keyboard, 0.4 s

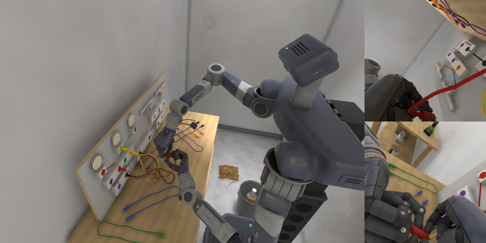R -61 688 659, -4 100 2, -55 0 -84, 1, tips 18 35 107, 19 57 108, 6 45 63, -10 43 56, -22 42 51. L -52 676 656, -81 -26 52, -54 0 -84, 1, tips 17 -34 106, 18 -57 108, 6 -44 73, -10 -40 65, -22 -39 59. Base. Camera 878, 1 59 80, 100 -2 0

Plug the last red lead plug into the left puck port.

R> x1 L> x1 thumb 0 -3 -2 index 0 2 -2 middle 0 0 -2 ring 0 0 -3 little 0 -1 -3
